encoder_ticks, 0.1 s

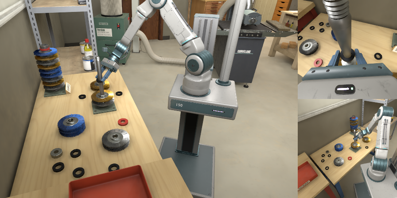R joints 116 38 19 112 70 39 46, 123 -543 199, 68 -36 -64, -47 -88 0, 47. Torso joints 508. Base. Camera 1102 28 730, -82 -23 -52, -28 96 1
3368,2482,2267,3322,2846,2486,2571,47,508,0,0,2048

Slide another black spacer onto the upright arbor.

3374,2545,2274,3321,2890,2457,2488,37,508,0,0,2048
